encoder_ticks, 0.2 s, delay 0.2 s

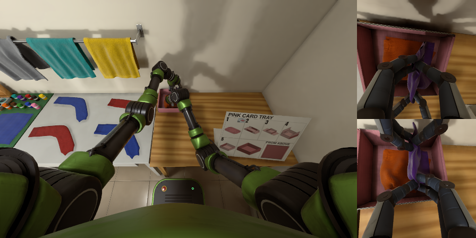R joints -24 24 89 16 -74 98, 691 19 98, 59 -17 -79, 0 -98 21, 0, tips 0 -6 141, 12 7 145, -12 6 144. L joints -9 56 38 45 -79 94, 784 20 103, 15 -10 -98, 1 -99 11, 0, tips 0 6 141, 12 -7 144, -12 -7 144. Torso joints 554. Base. Head 0 57. Camera 105 0 766, 54 0 -84, 0 -100 0
1777,2326,3059,2233,1207,3163,0,0,-6,141,12,7,145,-12,6,144,1944,2680,2480,2555,1152,3116,0,0,6,141,12,-7,144,-12,-7,144,554,0,0,2048,2047,2701

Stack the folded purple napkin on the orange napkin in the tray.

1753,2329,3017,2223,1258,3173,1,0,6,135,12,-4,140,-12,-4,140,1962,2664,2480,2553,1156,3090,0,0,-5,136,12,2,140,-12,3,140,554,0,0,2048,2048,2701
